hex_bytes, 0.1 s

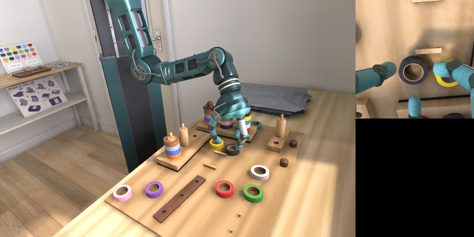R 130 381 580, 0 100 0, -36 -1 93, 56, tips 0 -36 152, 31 18 152, -31 18 152. Base. Camera 436, -4 45 89, 100 10 0

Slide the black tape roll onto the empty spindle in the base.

8037F880380C8097FA9F5800800800800800800800800800800800800
